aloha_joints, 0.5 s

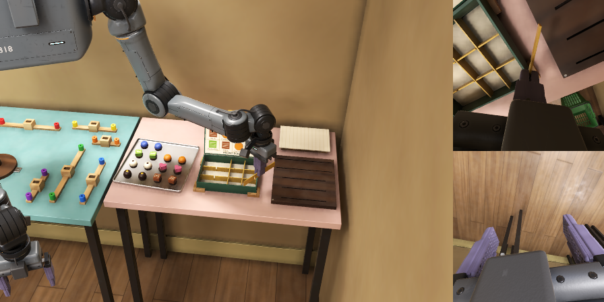R joints 29 -8 -11 66 -10 -96 24, 575 -96 122, 0 0 -100, 0 -100 0, 94. L joints 2 12 40 86 50 -98 25, 289 607 81, -1 2 -100, 90 43 0, 1. Torso joints 582. Base. Camera 1431 151 1131, -75 23 -62, 29 96 0
[0.043, 0.215, 0.701, 1.499, 0.871, -1.716, 0.438, 0.01, 0.501, -0.133, -0.199, 1.153, -0.182, -1.672, 0.420, 1.00, 0.582, 0.000, 0.000, 0.000]

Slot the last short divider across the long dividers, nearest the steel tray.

[-0.189, 0.161, 0.571, 1.740, 1.088, -1.802, 0.752, 0.00, 0.501, -0.133, -0.200, 1.153, -0.182, -1.671, 0.421, 1.00, 0.582, 0.000, 0.000, 0.000]
